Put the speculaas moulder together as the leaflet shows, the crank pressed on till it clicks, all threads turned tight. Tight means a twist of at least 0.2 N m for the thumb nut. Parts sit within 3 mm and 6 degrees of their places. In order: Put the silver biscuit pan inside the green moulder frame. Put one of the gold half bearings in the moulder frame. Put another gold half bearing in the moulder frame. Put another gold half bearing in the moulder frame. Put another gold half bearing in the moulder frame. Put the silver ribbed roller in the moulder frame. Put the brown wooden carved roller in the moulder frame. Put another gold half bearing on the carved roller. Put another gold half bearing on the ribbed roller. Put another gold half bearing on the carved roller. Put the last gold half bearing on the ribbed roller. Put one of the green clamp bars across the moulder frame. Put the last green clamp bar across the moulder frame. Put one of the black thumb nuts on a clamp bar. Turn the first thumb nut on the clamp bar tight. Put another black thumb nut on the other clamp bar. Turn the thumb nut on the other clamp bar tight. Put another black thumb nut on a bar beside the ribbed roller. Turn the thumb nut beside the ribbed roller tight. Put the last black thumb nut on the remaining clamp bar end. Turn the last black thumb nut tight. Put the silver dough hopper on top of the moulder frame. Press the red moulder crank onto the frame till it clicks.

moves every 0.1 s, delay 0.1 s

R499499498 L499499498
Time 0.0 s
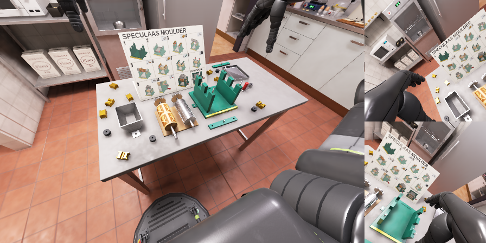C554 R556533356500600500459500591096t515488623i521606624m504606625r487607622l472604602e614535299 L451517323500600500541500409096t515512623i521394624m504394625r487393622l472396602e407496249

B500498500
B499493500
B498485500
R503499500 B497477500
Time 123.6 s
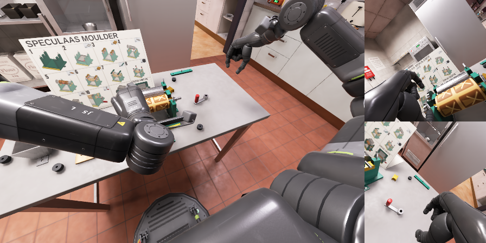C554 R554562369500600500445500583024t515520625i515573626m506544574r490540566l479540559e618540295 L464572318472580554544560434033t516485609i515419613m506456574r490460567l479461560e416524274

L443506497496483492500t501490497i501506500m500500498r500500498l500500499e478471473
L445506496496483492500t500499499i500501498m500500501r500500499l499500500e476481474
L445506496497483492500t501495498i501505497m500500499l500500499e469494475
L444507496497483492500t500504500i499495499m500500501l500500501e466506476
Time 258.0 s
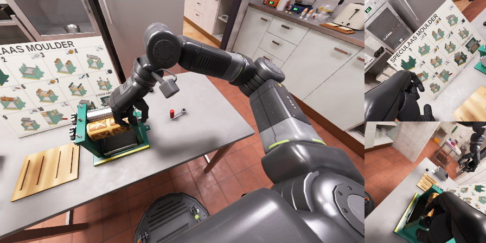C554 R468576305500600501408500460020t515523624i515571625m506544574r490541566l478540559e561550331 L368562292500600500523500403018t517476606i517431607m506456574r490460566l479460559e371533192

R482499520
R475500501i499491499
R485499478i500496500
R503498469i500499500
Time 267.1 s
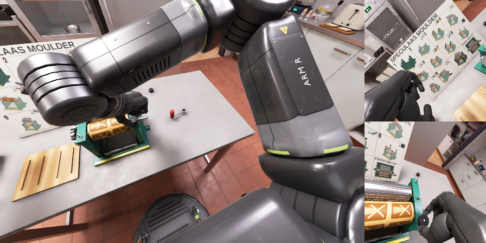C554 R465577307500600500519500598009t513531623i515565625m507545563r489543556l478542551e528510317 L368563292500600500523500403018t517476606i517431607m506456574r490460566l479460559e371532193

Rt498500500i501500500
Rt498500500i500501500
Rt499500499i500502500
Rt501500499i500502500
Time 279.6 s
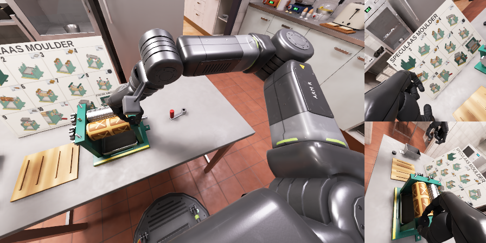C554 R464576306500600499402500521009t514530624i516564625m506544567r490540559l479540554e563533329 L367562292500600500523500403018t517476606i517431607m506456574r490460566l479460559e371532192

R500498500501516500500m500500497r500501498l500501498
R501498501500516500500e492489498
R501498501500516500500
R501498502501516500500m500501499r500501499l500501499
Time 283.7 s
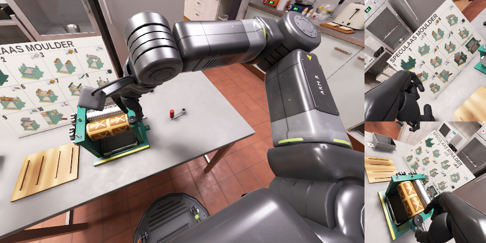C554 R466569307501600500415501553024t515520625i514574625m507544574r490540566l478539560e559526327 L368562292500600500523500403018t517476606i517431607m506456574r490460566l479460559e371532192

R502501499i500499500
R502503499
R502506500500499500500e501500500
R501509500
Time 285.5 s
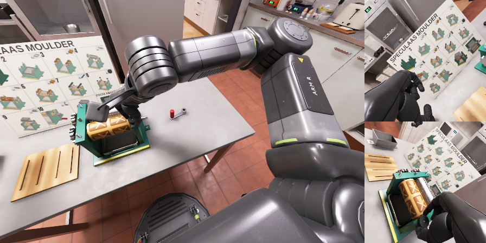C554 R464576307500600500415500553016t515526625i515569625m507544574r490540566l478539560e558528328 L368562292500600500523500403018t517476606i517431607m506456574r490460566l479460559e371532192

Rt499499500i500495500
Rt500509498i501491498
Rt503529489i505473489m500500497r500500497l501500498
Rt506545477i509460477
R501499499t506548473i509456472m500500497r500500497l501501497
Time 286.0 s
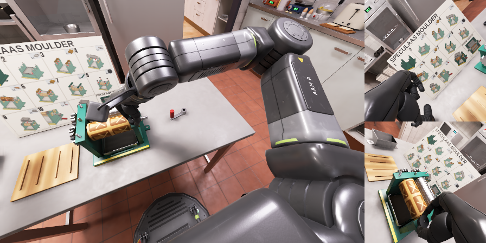C554 R464576307500600500415500553010t516529624i516564625m507544573r490540565l479539559e558528328 L368562292500600500523500403018t517476606i517431607m506456574r490460566l479460559e371532192

Rt506548473i509456472m500500497r500500497
Rm500500497r500500497l501500498
Ri510455472m500500497r500500497l500500498
Rt506546474m500500497r500500497l500500498
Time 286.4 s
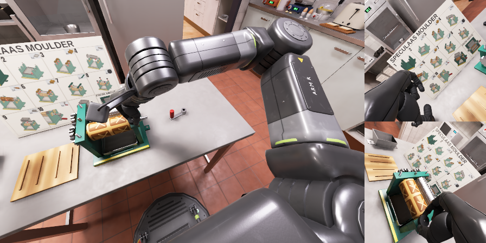C554 R464576307500600500415500553009t515531624i515564625m507544569r490540561l479540555e557528328 L367562292500600500523500403018t517476606i517431607m506456574r490460566l479460559e370532192

R500499500500503500500
R500498500500509500500m500500497r500501497l500501498
R500498500501514500500
R500498500501516500500m500500497l500501498
R501498501501516500500
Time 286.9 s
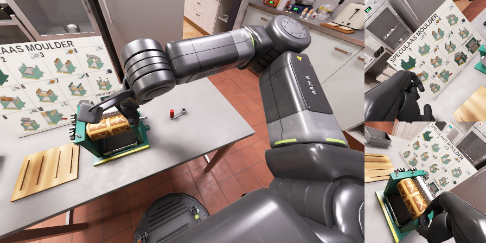C554 R464576307500600500421501561009t513531624i515564625m507544565r490541558l478541553e555527328 L367562292500600500523500403018t517476606i517431607m506456574r490460566l479460559e371532192

R501498501500516501500t511546474m500501498r500501499l500501499
R501498501500516501500
R501498501500517500500e484490496
R501498501500517499500t515546473r499501499
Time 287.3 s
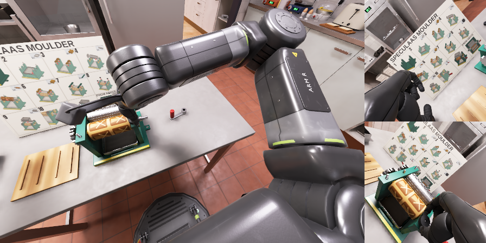C554 R464576307500600500436500577009t509531623i516564625m507545563r490542556l478542551e550525328 L368562292500600500523500403018t517476606i517431607m506456574r490460566l479460559e371532192

R502498502501517500500
R502498502501515500500
R502498501500511500500t519546473r500501500
R503498501500508500500
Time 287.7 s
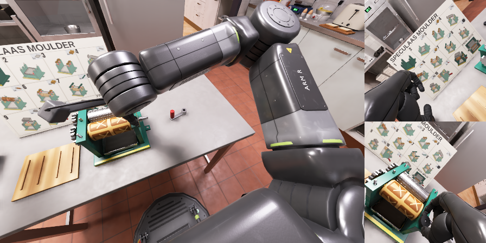C554 R464577307500600500453500588008t506531623i517563625m507545563r490543556l478542551e544522327 L368563292500600500523500403018t517476606i517431607m506456574r490460566l479460559e371532192

R503498502500507500500t522546473i508457473
R503498501500506499500
R503498501500507499500t523546472
R502499500500500500500
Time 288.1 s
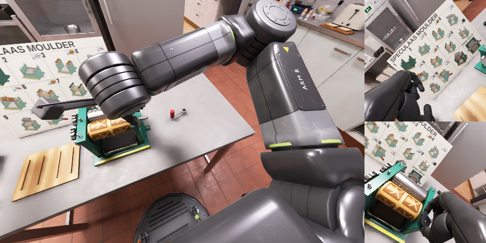C554 R464577307500600500461500592008t505532623i518563624m507545563r490543556l478542551e542522326 L368563292500600500523500403018t517476606i517431607m506456574r490460566l479460559e371532192

Rt524547472i508457474
R502499500
hold
hold
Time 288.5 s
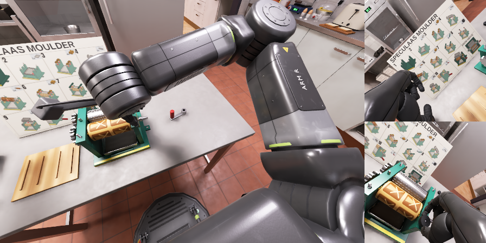C554 R464577307499600500460500592008t506532623i517563625m507545563r490543556l478542551e542522326 L368562292500600500523500403018t517476606i517431607m506456574r490460566l479460559e371532192

R502499500500501500500t520542477i507461478
Rt498516494i502483494
Rt484466515i500507502
Ri501510502
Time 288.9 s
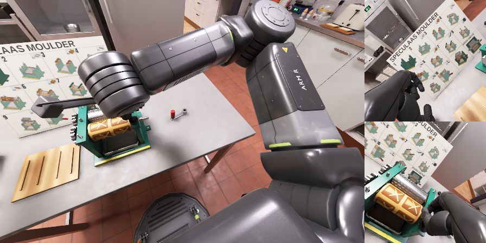C554 R464577307499600499461500592000t527563609i517555622m507545562r490543556l478542551e543522325 L368563292501600500523500403018t517476606i517431607m506456574r490460566l479460559e372532191

Rt484472509i500508501
Rt482475507i501505500
Rt483472508i500505501m500500501
Rt483461508i499507501m500499505r500500503l500500503
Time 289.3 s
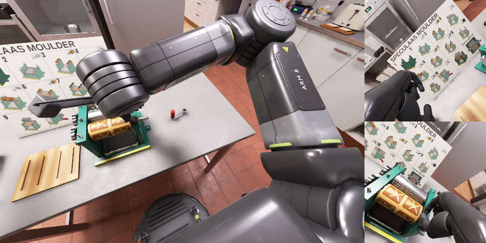C554 R463576307498600500461500592000t523552615i517566624m507545562r490543556l478542551e542522326 L368563292500600500523500403018t517476606i517431607m506456574r490460566l479460559e372532192

Rt483454508m500498507r500498506l501498505
Rt482449506i498502500m499498508r500496505l501497504
Rt481447506m499500506r500498505l501498504
Rt480455501m500501504r500499504
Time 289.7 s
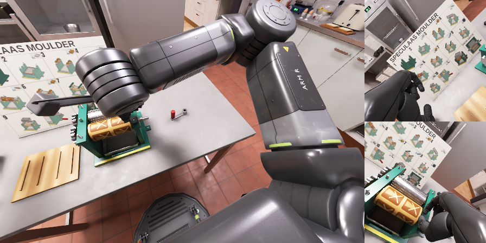C554 R463575307498600500461499592004t523539620i516572625m507543570r490541561l479540556e543521325 L369563292500600500523500403018t517476606i517431607m506456574r490460566l479460559e372532191

Rt500503500m500500502r500501503
Rt507520501m500500502r500500502l500500502
Rt508522501
Rt506513500r500500501
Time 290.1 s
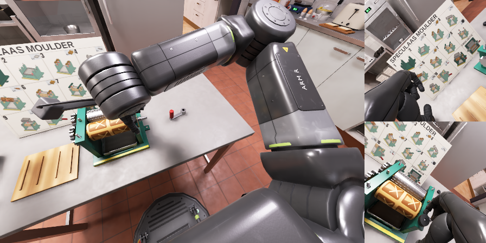C554 R464577307499600499461500592034t509509624i515572625m506543574r490540565l479539558e541522326 L367562292500600500523500403018t517476606i517431607m506456574r490460566l479460559e370533192

hold
hold
hold
hold
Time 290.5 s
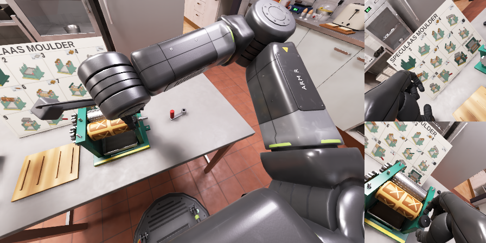C554 R464577307499600500461500592021t515522624i515572625m506543574r490540566l479539559e542522326 L368562292500600500523500403018t517476606i517431607m506456574r490460566l479460559e371533192

hold
hold
R501488500t500497500i500503500 L501489499
R501478502t500495500i500505500 L498482498
R501473514500497500500 L488488494
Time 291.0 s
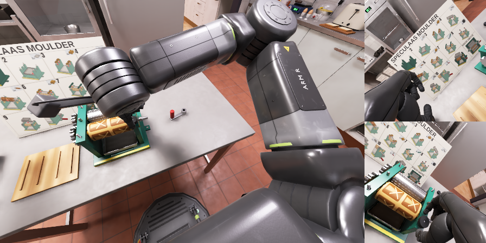C554 R464574307499600499461500592023t515520624i515573625m506543574r490540566l479539559e542521326 L367560292500600500523500403018t517476606i517431607m506456574r490460566l479460559e371532192

R501477527500493500500 L479501490
R500491540500489500500 L478509490
R499506548500487500500e526517508 L484510492
R500515552500487500500e524522507 L493506496
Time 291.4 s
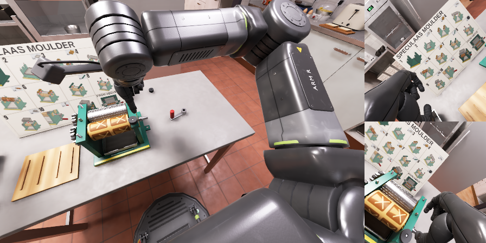C554 R463568319500600499451501587028t515517624i515577625m506543574r490540566l479539559e549521327 L360561289500600500523500403018t517476606i517431607m506456574r490460566l479460559e371534191

R500516553501487501500e522522506 L498501498
R500516552501486501500
R500516553501486501500
R499516552501487501500
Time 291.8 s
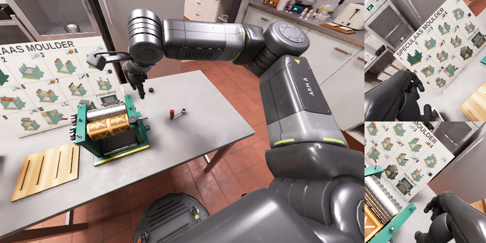C554 R462574340500600499435501576028t515517624i515577625m506543574r490540566l479539560e557530329 L358562288500600500523500403018t517476606i517431607m506456574r490460566l479460559e371535189

R499516552501487501500
R499516552500486500500e496516503
R499516552500486500500
R499516552501487501500
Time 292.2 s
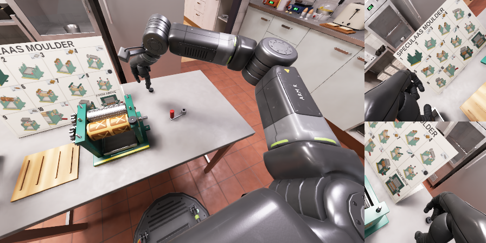C554 R462581361501600499422501563028t515517624i515577625m506543574r490540566l479539560e558538330 L358562288500600500523500403018t517476606i517431607m506456574r490460566l479460559e371535189

R499517551501487501500
R500520544501488501500
R500524537501489500500
R500529524501493500500
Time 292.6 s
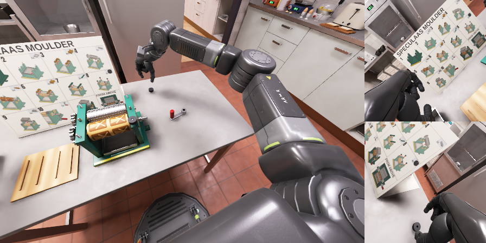C554 R461589381500600499412500548028t515517624i515577625m506543574r490540566l479539560e551545331 L358562288500600500523500403018t517476606i517431607m506456574r490460566l479460559e371535189

R500531512
R501527504e496512499
R501520501
R501511499
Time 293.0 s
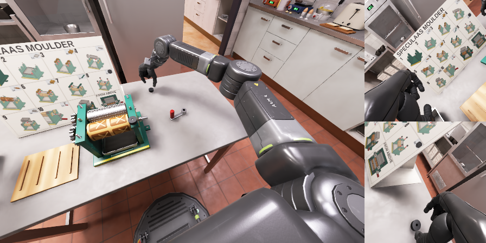C554 R461601386500600500410500544028t515517624i515577625m506543574r490540566l479539560e546553331 L358562288500600500523500403018t517476606i517431607m506456574r490460566l479460559e371535189

hold
hold
R501499500
hold
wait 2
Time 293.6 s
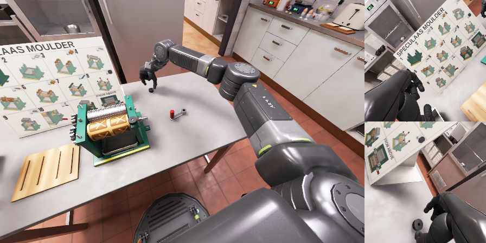C554 R461603386500600500410500544028t515517624i515577625m506543574r490540566l479539560e546554331 L358562288500600500523500403018t517476606i517431607m506456574r490460566l479460559e371535189

hold
L502498500
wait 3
R503507502t500502500i500499500
R504515504499500501500t501513498i501488498m500500498r500500499l500500499
R504519503t500502500i500498500m500501500r500499500l501500500
R502516501t501510499i501490499m500500499r500500499
